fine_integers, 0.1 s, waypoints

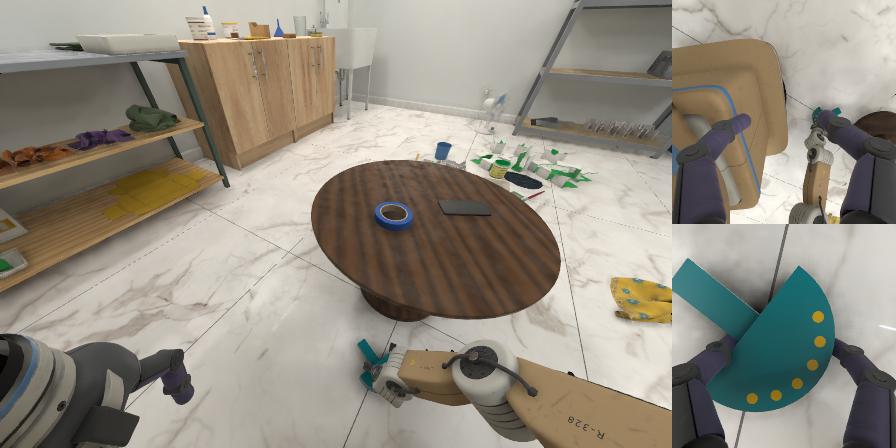R 439 -197 27, 34 -17 -93, -46 -89 0, 83, tips 0 -51 146, 0 49 147. L 270 147 577, 0 0 -100, 100 -9 0, 65, tips 0 41 146, 0 -41 146. Base. Head -7 41. Camera 232 -10 868, 75 -9 -66, -12 -99 0
43920,-19724,2667,29092,-7170,5714,8288,0,-5068,14577,0,4880,14651,27030,14699,57734,23134,21231,-30,6549,0,4139,14618,0,-4070,14646,0,0,0,-1251,7154

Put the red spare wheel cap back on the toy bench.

43860,-19683,2631,29118,-7148,5647,6788,0,-2125,14179,0,381,13553,27024,14747,57658,23020,21383,-6,6563,0,4155,14619,0,-4103,14649,0,0,-1,-1426,7173
